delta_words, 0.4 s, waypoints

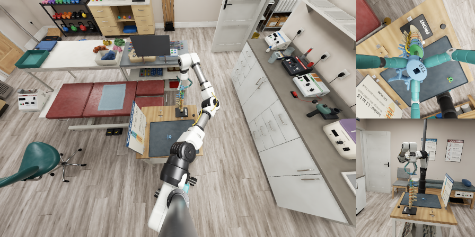R 36 826 738, -1 100 -1, 54 0 -84, 28, tips 0 -20 167, 18 10 166, -18 10 167. Base. Head -69 61. Camera 2030, 0 88 47, 100 0 0

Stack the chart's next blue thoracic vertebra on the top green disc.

R down 43 near 1 close 15t500507497i491495495m509494495 B500500500
